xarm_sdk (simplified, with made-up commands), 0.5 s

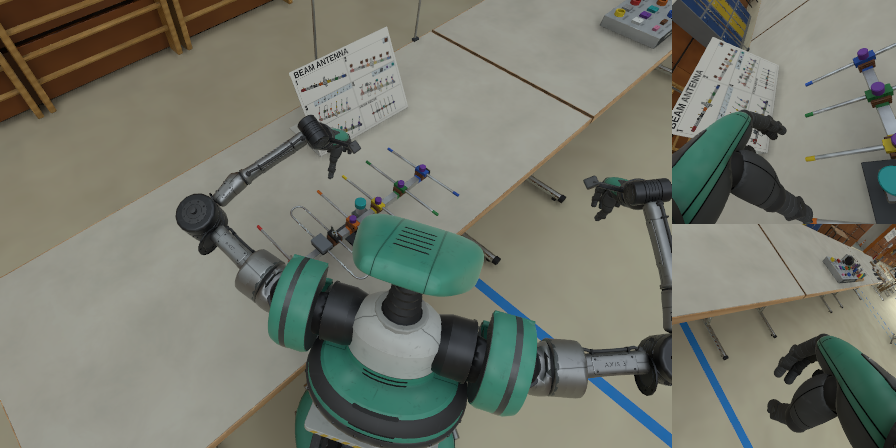R 580 -406 238, 0 -1 -100, 100 -1 0, 27, tips 15 26 124, 24 68 125, 6 68 125, -10 40 66, -22 39 60. L 565 278 214, 0 0 -100, -99 13 0, 93, tips 15 7 125, 24 -101 126, 7 -102 126, -10 -40 66, -21 -39 59. Base. Camera -291 -11 1157, 55 20 -81, 31 -95 -2
right.set_servo_cartesian([580.3, -406.2, 237.7, 179.9, 0.5, 89.7])
right.set_gripper_position(237)
right.move_thumb(15.0, 25.9, 124.4)
right.move_index(24.0, 67.8, 125.4)
right.move_middle(5.8, 67.5, 124.9)
right.move_ring(-10.0, 39.8, 65.9)
right.move_little(-21.6, 39.1, 59.6)
left.set_servo_cartesian([565.0, 278.0, 214.2, -179.9, -0.1, -97.6])
left.set_gripper_position(826)
left.move_thumb(15.3, 6.8, 124.6)
left.move_index(23.6, -100.5, 125.6)
left.move_middle(6.5, -102.5, 125.6)
left.move_ring(-9.7, -40.3, 65.9)
left.move_little(-21.0, -38.8, 59.4)
base.move(0.0, 0.0, 0.0)

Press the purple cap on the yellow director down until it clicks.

right.set_servo_cartesian([580.6, -406.2, 236.9, 180.0, 0.5, 89.7])
right.set_gripper_position(235)
right.move_thumb(15.5, 26.0, 124.0)
right.move_index(24.0, 68.3, 125.4)
right.move_middle(5.8, 67.6, 124.9)
right.move_ring(-10.0, 39.9, 66.0)
right.move_little(-21.0, 39.1, 59.1)
left.set_servo_cartesian([577.8, 393.9, 237.2, -179.5, 0.0, -90.8])
left.set_gripper_position(850)
left.move_thumb(14.8, 12.1, 123.1)
left.move_index(23.6, -105.3, 125.0)
left.move_middle(6.5, -106.3, 125.5)
left.move_ring(-9.8, -40.4, 66.0)
left.move_little(-20.8, -39.6, 58.6)
base.move(0.0, -0.1, 0.0)
